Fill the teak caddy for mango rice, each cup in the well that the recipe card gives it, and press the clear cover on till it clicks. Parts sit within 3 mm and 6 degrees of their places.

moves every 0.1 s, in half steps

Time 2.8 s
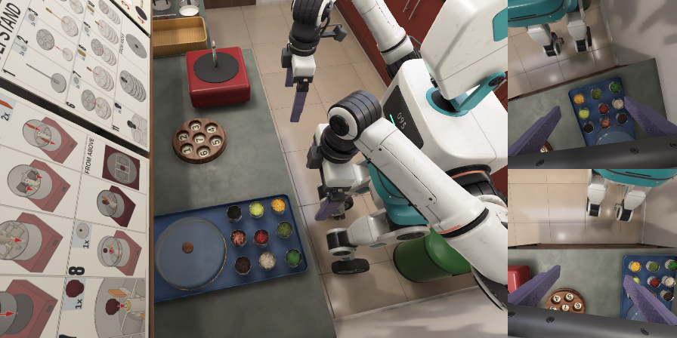C561 R528643386500600500504500400128e567589449 L537645316500600500503500400128e585590259

hold
L498496499498500501500
L491484496491496507500
L481462491481490514500
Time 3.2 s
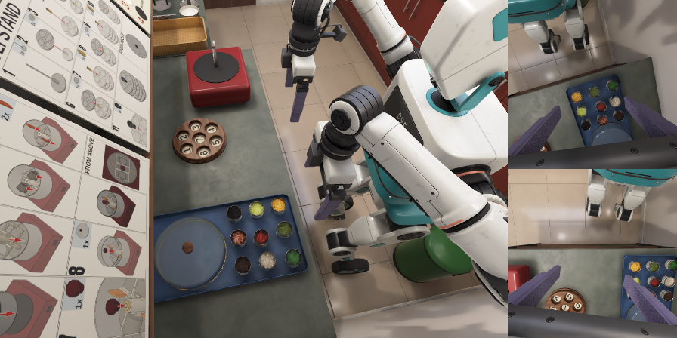C561 R528643386500600500503500400128e567589449 L535642315497600495506495400128e585588260

L472436487471482523500e516448556
L469410486463476531500e527434574
L473390487459472538500e534432586
L482382488459470540500e541438588
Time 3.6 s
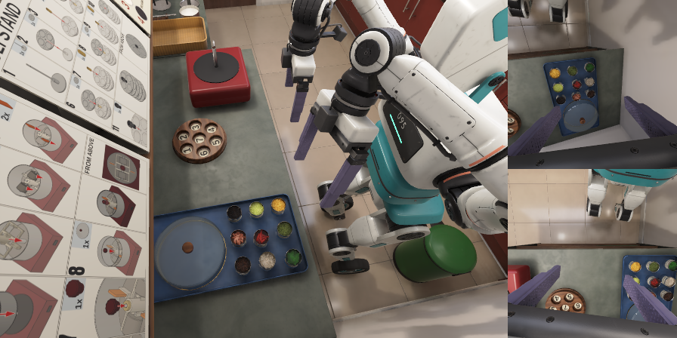C561 R528643386500600500503500400128e567588449 L529621312477591465529472408128e590576275

L492384492463472539500e544450583
L501402498472476535500e540464568
L506432500482482526500
L504468499491492513500
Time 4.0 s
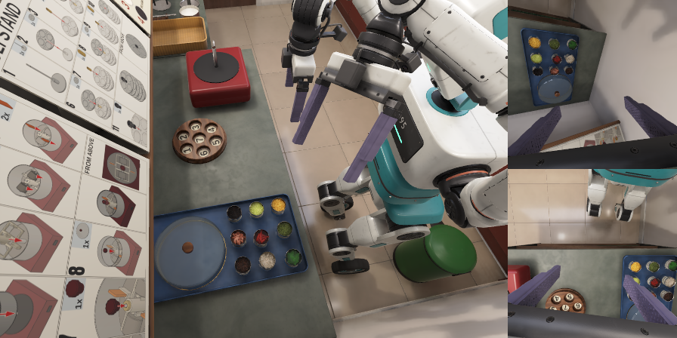C561 R528643386500600500503500400128e567589449 L530602311465576445550465421128e598567290

L499492498
hold
L500502500500500500500
hold
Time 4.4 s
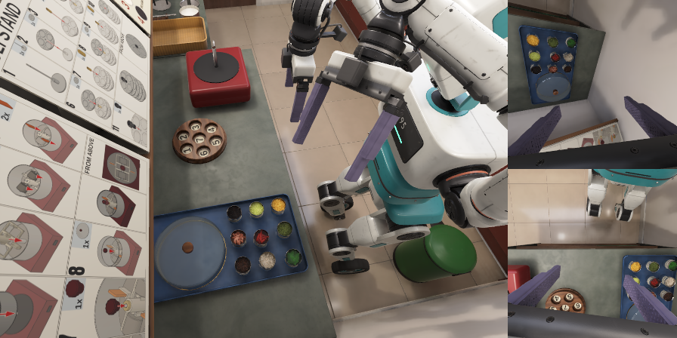C561 R528643386500600500504500400128e567589449 L530602311465576445550465421128e598567291

L500500500 B501500503
B503500514
B507500529
B511500543
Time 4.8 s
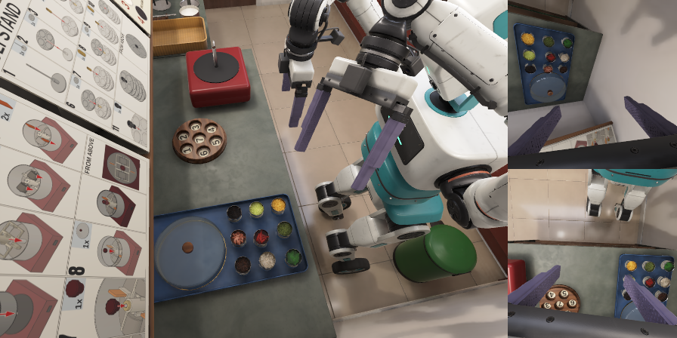C561 R525642380500600500510500400128e562589446 L531602305469576443555465424128e600567289

R499500496 L499502496 B514501554
B515501563
B516501569
R499500498 B517501571
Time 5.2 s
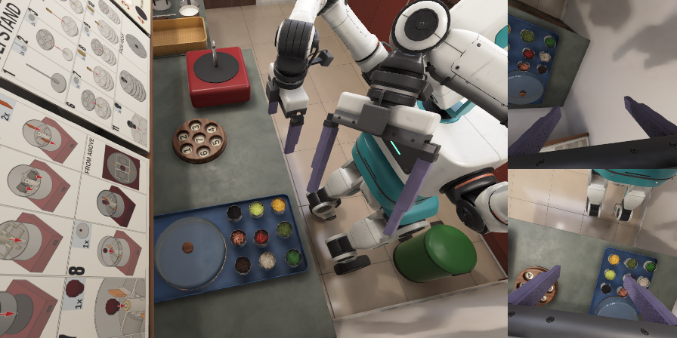C561 R517642356500600500529500404128e542588429 L538602284480576438569465436128e608567283

B517501569
B516501565
B514501557
R502500501 B512501547
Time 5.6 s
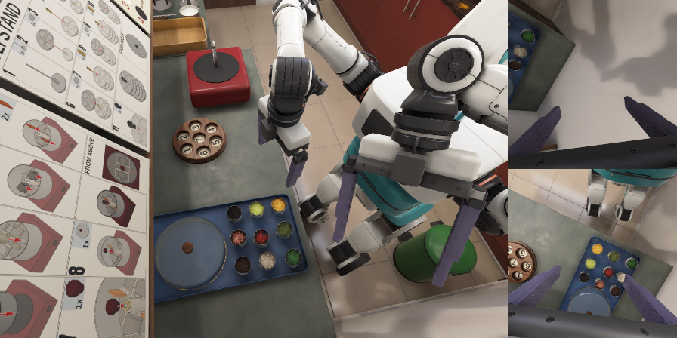C561 R514643332500600500547500412128e524589408 L548602266493576435580465450128e618567278

B508500534
R499500502 B505500520
L499498504
R499500504
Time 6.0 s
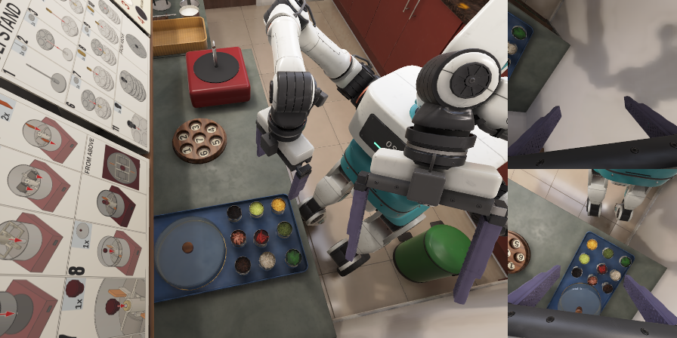C561 R514643326500600500551500414128e518589400 L552602261496576435582465455128e622567277

R501500502
hold
hold
hold
hold
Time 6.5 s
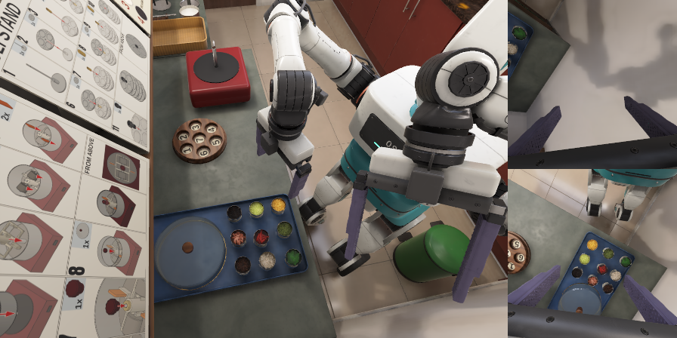C561 R514643327500600500551500414128e518589400 L551602262496576435582465455128e621567277

R492518494499500502460
R484540488496500507460
R474564480494502510460
R467582472491502513460
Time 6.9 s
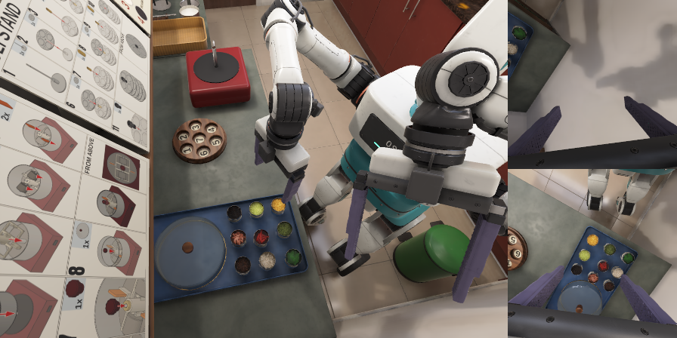C561 R511651324495600497551500414103e516591400 L551602262496576435582465455128e621567277

R462594469490502515460e484524494
R460598468490502517477e485522490
R460598468490502517500e483526484
R460598468490502517500
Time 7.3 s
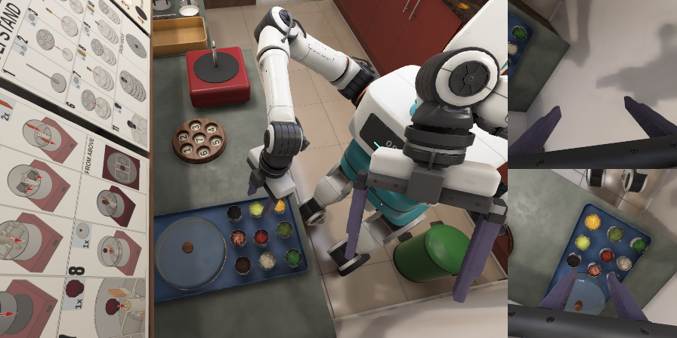C561 R502672317483598491549500413062e512597398 L551602262496576435582465455128e621567277

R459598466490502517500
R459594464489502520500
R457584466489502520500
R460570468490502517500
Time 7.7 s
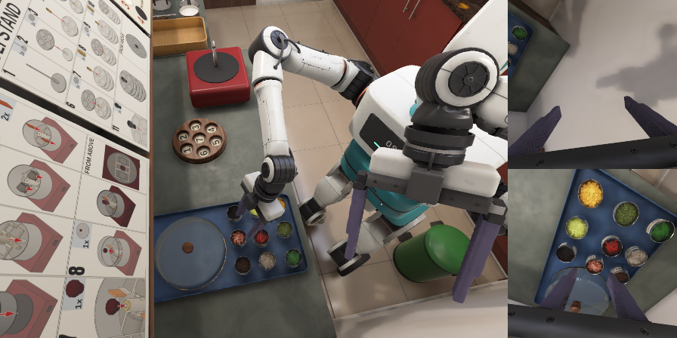C561 R493693309470594484548500412062e509605391 L551602262496576435582465455128e621567277

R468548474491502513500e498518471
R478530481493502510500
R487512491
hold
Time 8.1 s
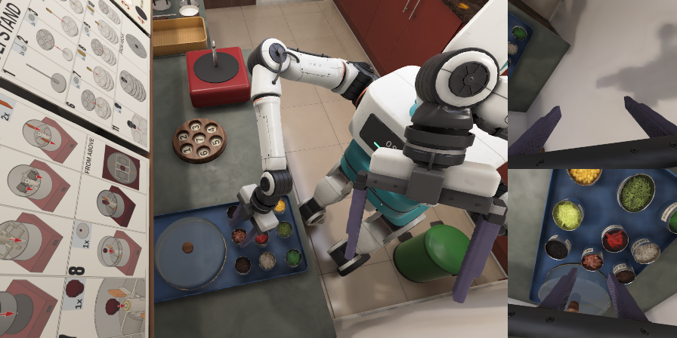C561 R488701305463591480547500412062e509608386 L551602262496576435582465455128e621567277

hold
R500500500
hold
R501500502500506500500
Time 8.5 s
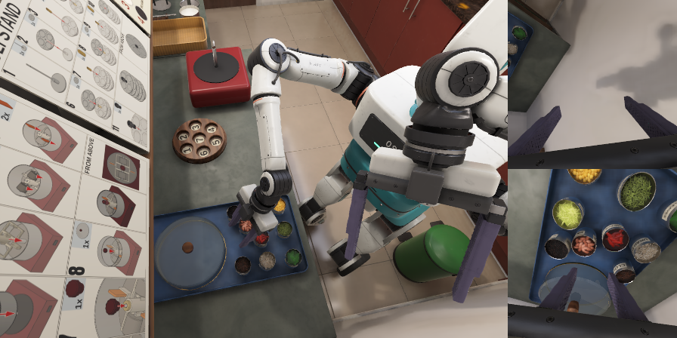C561 R488701305463591480547500412062e509608386 L551602262496576435582465455128e621567277

R502500506500512500500
R502500508501522502500
R505502511500530500500
R506502513500532500500
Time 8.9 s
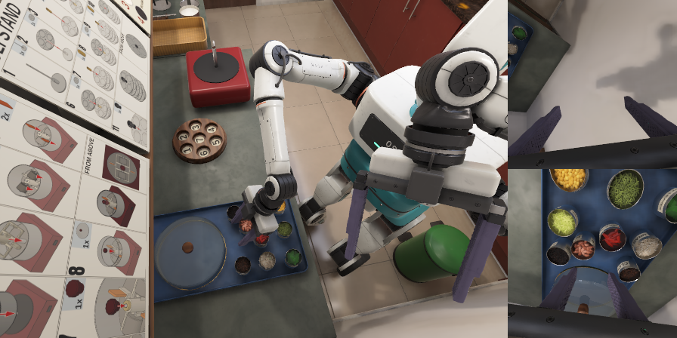C561 R489701307460591487529500404062e510607383 L551602262496576435582465455128e621567277

R506502513500534500500
R506502513500536500500
R506502513500536500500
R508502512500536500500
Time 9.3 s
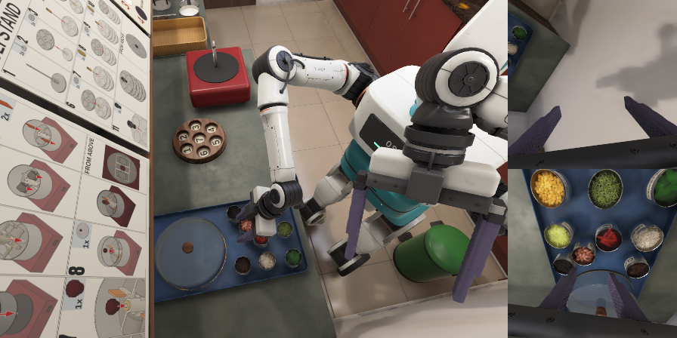C561 R490701310457590499502500400062e512607378 L551602262496576435582465455128e621567277

R508500512500536500500
R508500512502534499500
R506502513502534499500
R508502512500534500500e511498478
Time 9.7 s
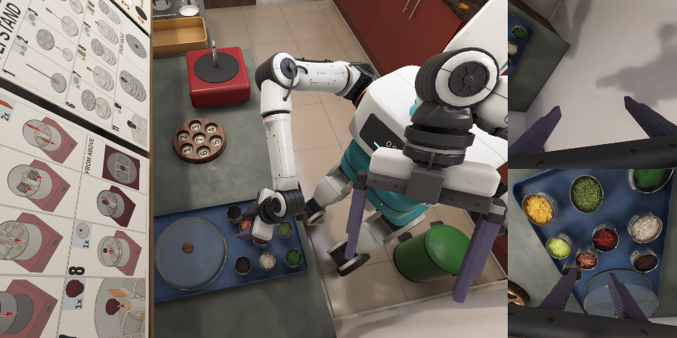C561 R491702313459591511475500403062e513608374 L551602262496576435582465455128e621567277

R508502512500534500500
R508502512500532500500
R507502510500526500500
R504500507500518500500
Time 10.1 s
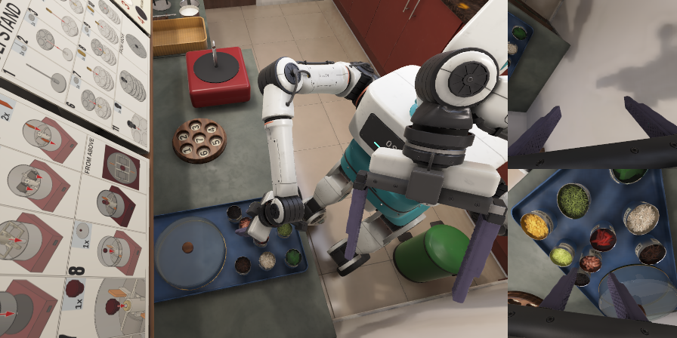C561 R493702315462591519455500411062e515608370 L551602262496576435582465455128e621567277

R504500505500512500500
R501500502500506500500
R500500500500502500500
hold
hold
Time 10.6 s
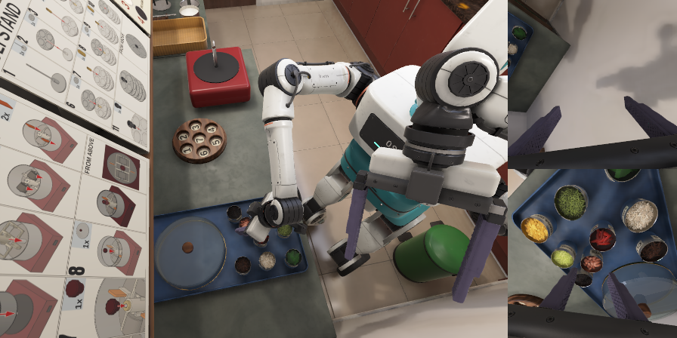C561 R493702315463591521451500413062e515608369 L551602262496576435582465455128e621567277

R502500501500494500500
R504502505500488500500
R505502511500480500500
R506502515500472500500
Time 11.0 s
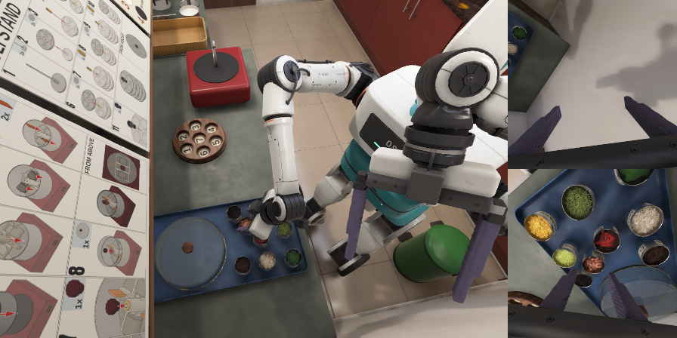C561 R494702316462591518456500410062e514607372 L551602262496576435582465455128e621567277

R509502516500468500500
R511502516500466500500
R511504516500466500500
R511502518500466500500
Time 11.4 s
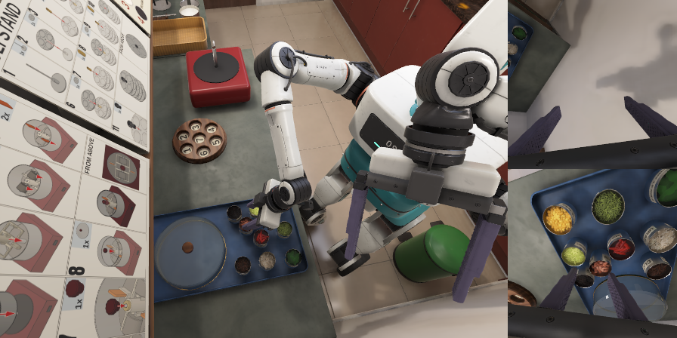C561 R496703320458590508480500402062e512604380 L551602262496576435582465455128e621567277

R511502518500466500500
R509504518502468499500
R509504516502468499500e496490537
R511502516499466498500e497490540
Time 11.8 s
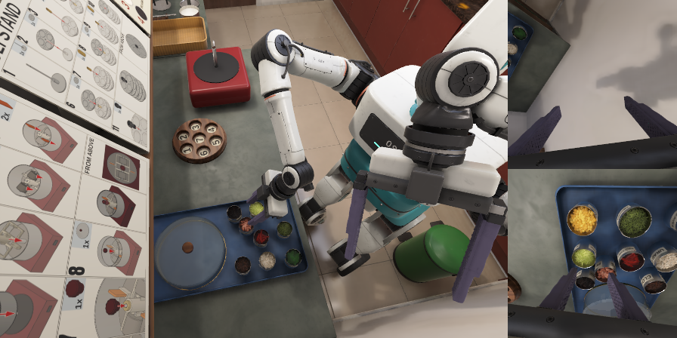C561 R498703324457590496509500400062e511602388 L551602262496576435582465455128e621567277

R515502517499466498500e493496543
R513504517500468500500e488510547
R511504516500470500500e484522548
R510502512500474500500e488518541
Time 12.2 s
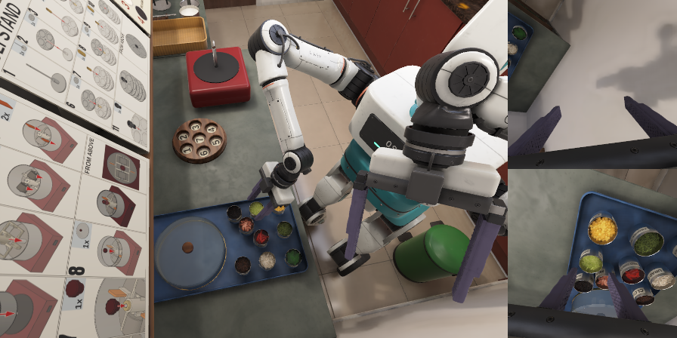C561 R501704328460591485534500406062e508604399 L551602262496576435582465455128e621567277

R507500509500482500500
R504502507502490499500
R501500504502496499500
R500500500500498500500
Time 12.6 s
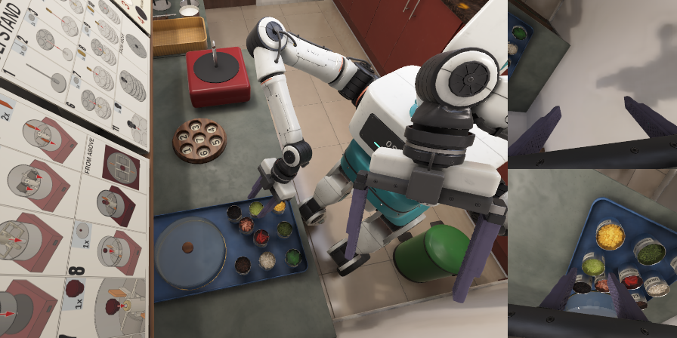C561 R502704329462591482543500410062e508605403 L551602262496576435582465455128e621567277

hold
hold
R500516500500500500503
R500530500
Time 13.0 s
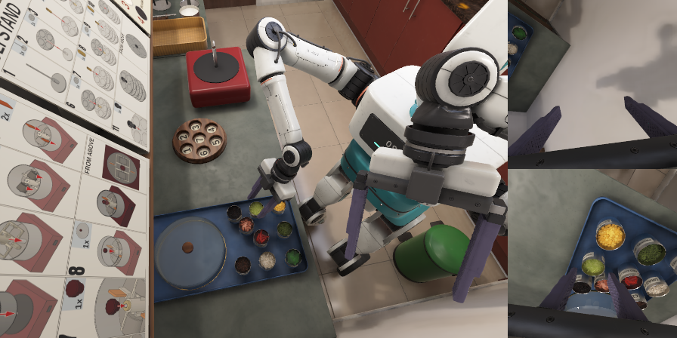C561 R502705329462590481543500410062e507606403 L551602262496576435582465455128e621567277

R500534500e487532491
R500532500e483542499
R500526500e487532499
R500516500
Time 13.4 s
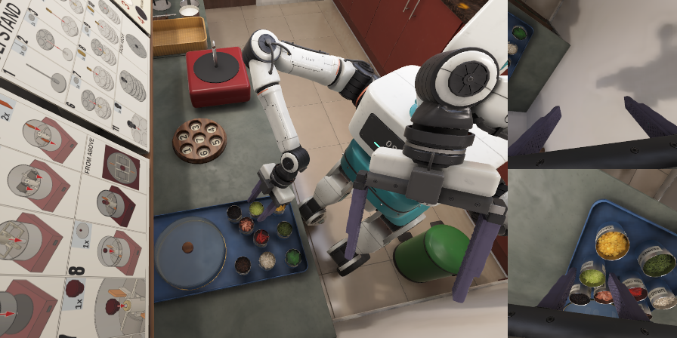C561 R502712329462591482543500410065e504613401 L551602262496576435582465455128e621567277

R500508500
hold
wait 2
R500500500500500500460
R500500500500500500460
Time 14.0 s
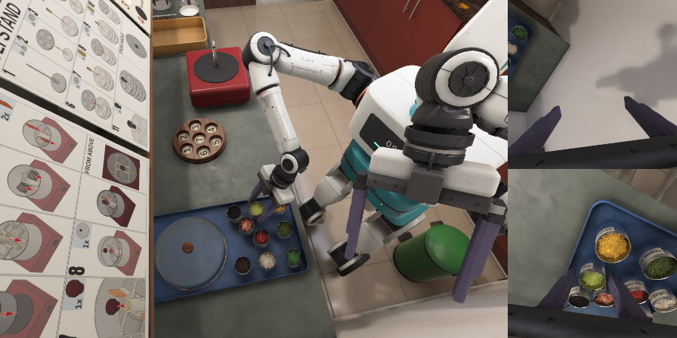C561 R502713329462591482543500410065e504613401 L551602262496576435582465455128e621567277

R500500500500500500460
R500500500500500500460
R500500500500500500490
R500500500500500500490
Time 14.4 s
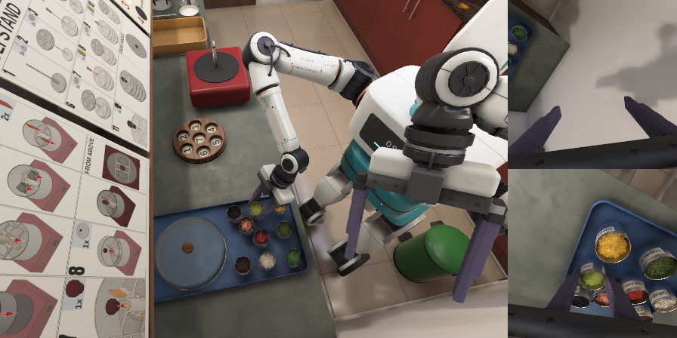C561 R502713329462591482543500410049e504613401 L551602262496576435582465455128e621567277

R500490500500500500490
R500470500
R498444501
R497422505500502500500
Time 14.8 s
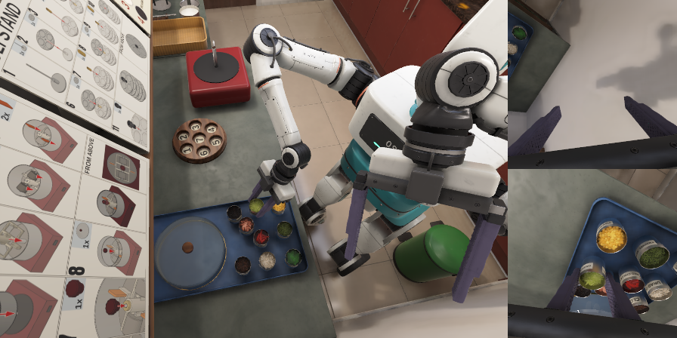C561 R502704329462590481543500410049e505610404 L551602262496576435582465455128e621567277

R482426526500504500500
R458450557502506499500
R441474581500508500500
R437490588500508500500e511536607
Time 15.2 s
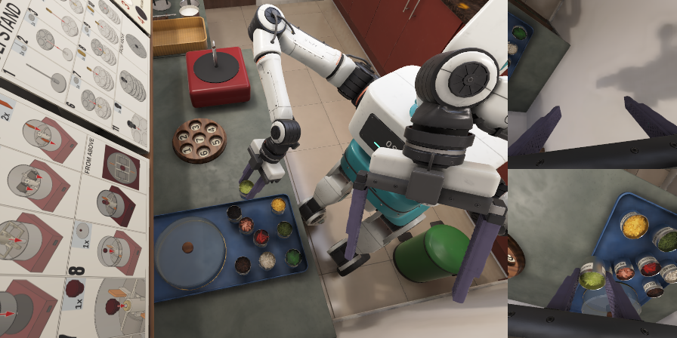C561 R492695343461591483539499408049e509607421 L551602262496576435582465455128e621567277

R437498588500508500500e516546601
R437500588502510501500e518558595
R435500589502510501500e526552584
R435502589500510500500e534542578
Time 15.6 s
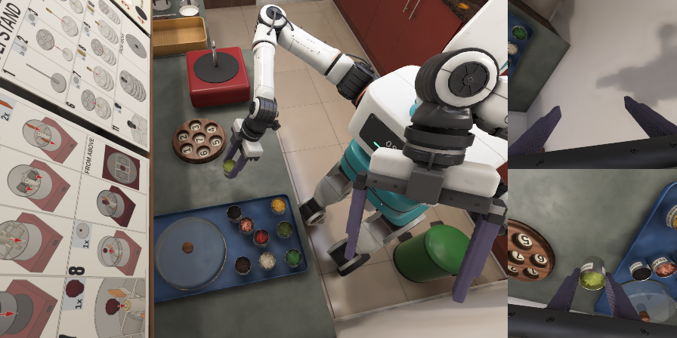C561 R478695362460591486533500406049e513619443 L551602262496576435582465455128e621567277

R435500589500508500500e536548571
R435500589502508501500
R437500588501510502500
R437500588501510502500
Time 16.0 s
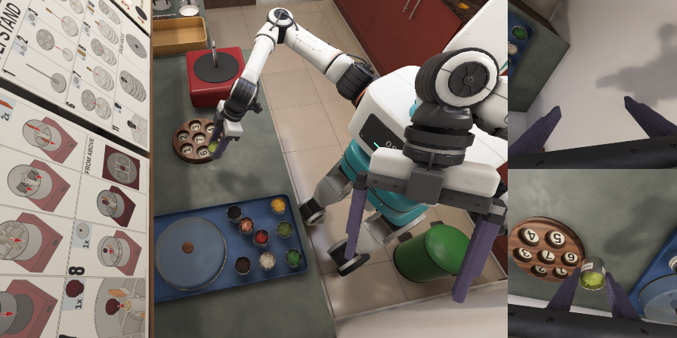C561 R464695382459591488527499404049e521628457 L551602262496576435582465455128e621567277

R437500588502508499500
R437504588502508499500
R440508583501508502500
R446510573501508502500
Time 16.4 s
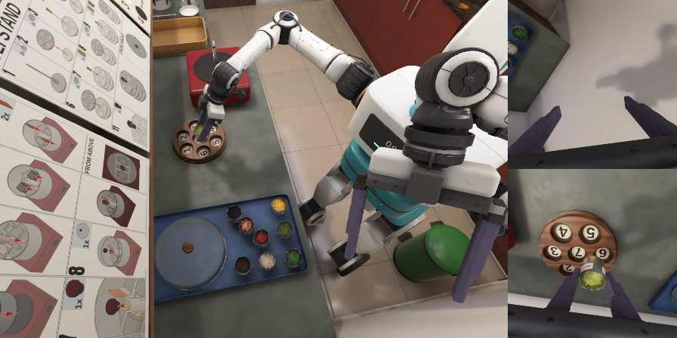C561 R450696401459591491521500402049e527634463 L551602262496576435582465455128e621567277

R458510557501506502500
R471508539501504502500
R484504523501504502500
hold
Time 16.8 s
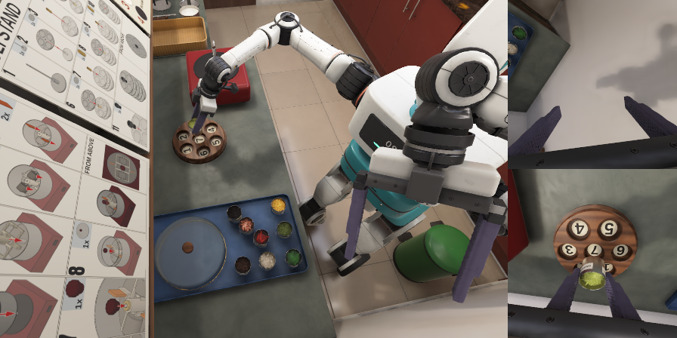C561 R445698408458591492518500402049e528635464 L551602262496576435582465455128e621567277

R498500501
hold
hold
R502518499
R504536499
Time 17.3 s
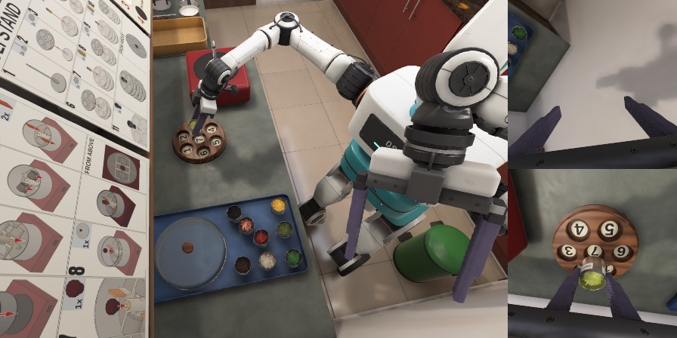C561 R445701408458591493518500402049e528635464 L551602262496576435582465455128e621567277

R502544499
R502544499
R500538500
R500532500
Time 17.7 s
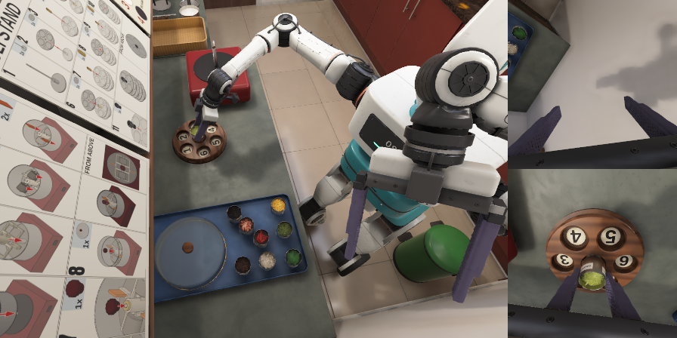C561 R445709408458590492518500402049e527636464 L551602262496576435582465455128e621567277

R500522500
R501514502
R500506500
hold
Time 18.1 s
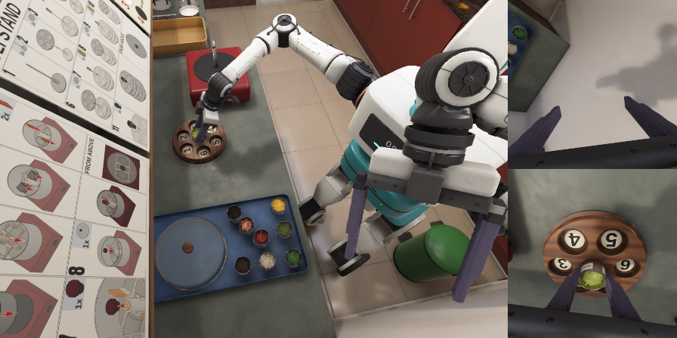C561 R445712408458590492518500402049e527637464 L551602262496576435582465455128e621567277

hold
hold
R501500502500500500511
hold
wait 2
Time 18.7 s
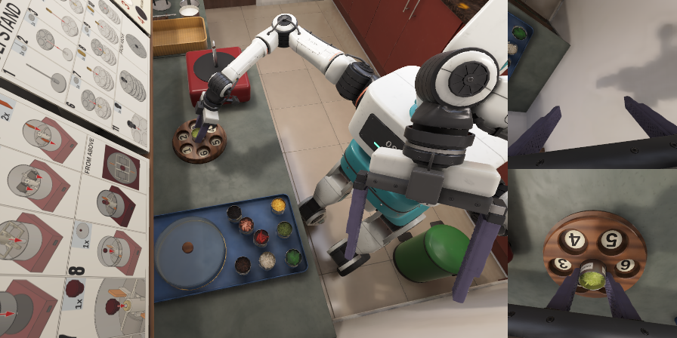C561 R445712408458590492518500402049e527637464 L551602262496576435582465455128e621567277

hold
hold
R500490500
R500470500
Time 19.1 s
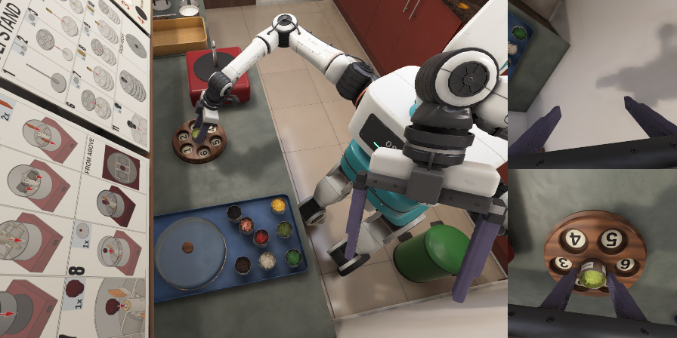C561 R445711408458591493518500402060e527637464 L551602262496576435582465455128e621567277

R506454486500502500500
R518446462500504500500
R532456437499508498500
R543476417499512498500
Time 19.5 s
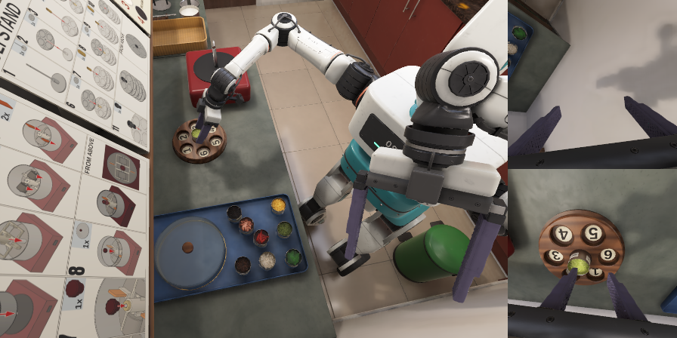C561 R450701398458591494513500401060e526635462 L551602262496576435582465455128e621567277

R548492406500514500500e459466455
R550498403502514499500
R550498403500514500500
R550502405500514500500
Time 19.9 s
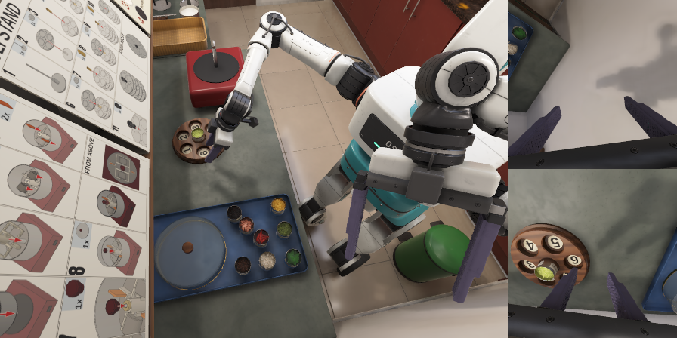C561 R461700377457590500502501400060e515627450 L551602262496576435582465455128e621567277

R550502405499514498500
R550500403498514499500
R550500403498516501500e462476401
R550500405500516500500e469476395
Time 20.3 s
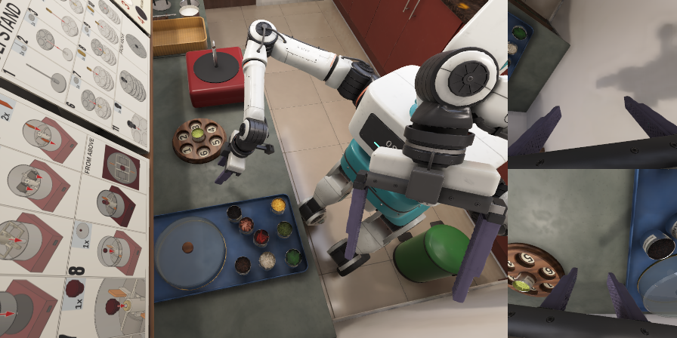C561 R473700356457590504491501400060e506622429 L551602262496576435582465455128e621567277

R550500405499514498500e478482390
R550500405499514498500e486488390
R550502403498514501500e494494388
R550502403498514501500
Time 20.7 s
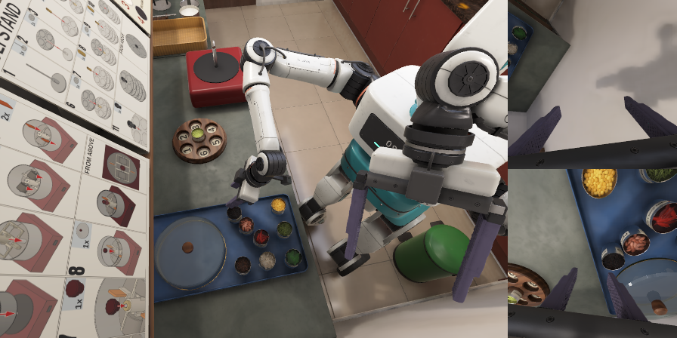C561 R484700335458590509479500402060e502619403 L551602262496576435582465455128e621567277

R548504410500512500500
R544506419500510500500
R534506435498508501500
R523506454498506501500
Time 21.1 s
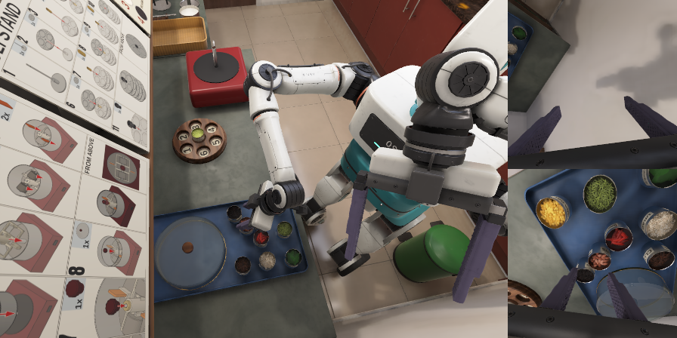C561 R493701318459590512472500404060e505621382 L551602262496576435582465455128e621567277

R513504473
hold
hold
hold
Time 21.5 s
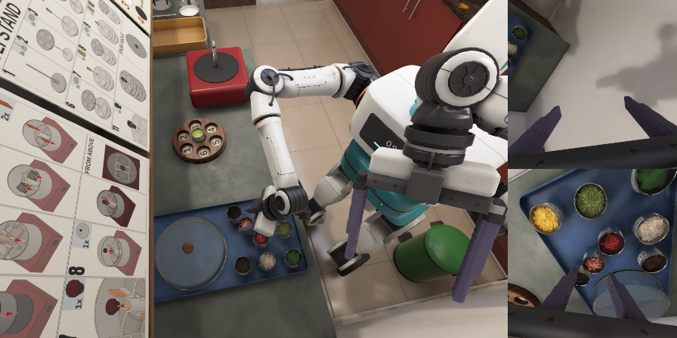C561 R494702316459590512471500404060e506621379 L551602262496576435582465455128e621567277

hold
R500518500500500500504
R500536500
R500542500
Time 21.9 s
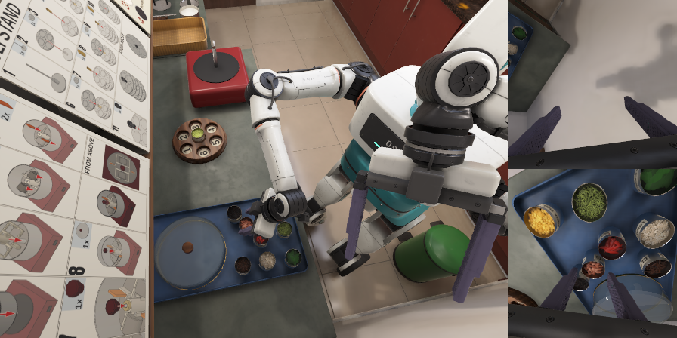C561 R494707316459590512471500404060e506623378 L551602262496576435582465455128e621567277

R500540500
R500532500
R498520501
R500510500
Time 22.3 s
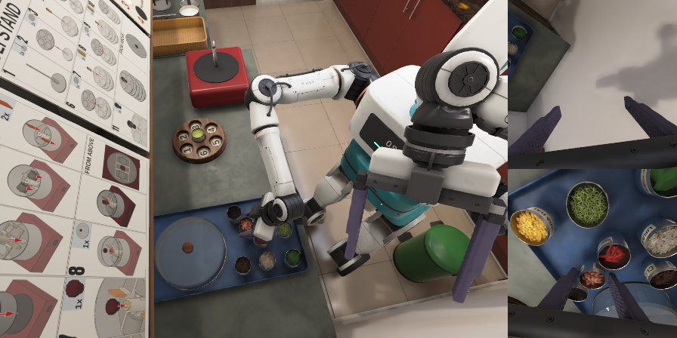C561 R494713316459590513471500404064e506627377 L551602262496576435582465455128e621567277

hold
hold
hold
R500500500499500498460
R500500500499500498460
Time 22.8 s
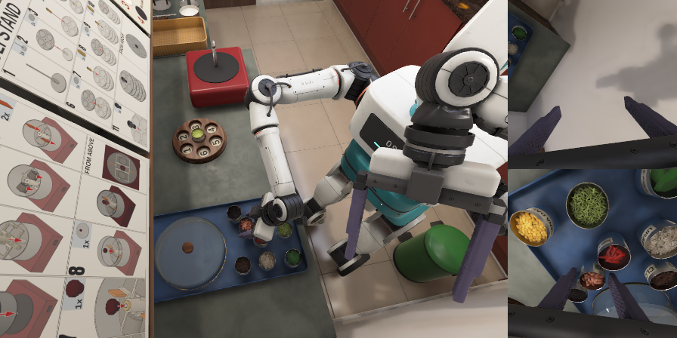C561 R494713316460591512471500404062e506627377 L551602262496576435582465455128e621567277

R498500501500502500460
R500500500500502500460
R500500500500500500490
R500500500500498500490
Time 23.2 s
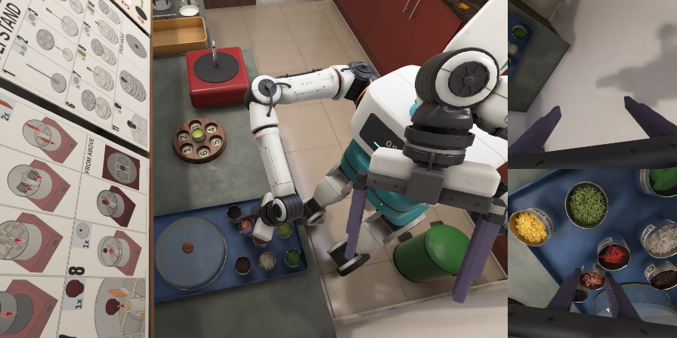C561 R494713316460591512471500404049e506627377 L551602262496576435582465455128e621567277

R500490500500500500490
R500470500
R499444502
R494420508500498500500
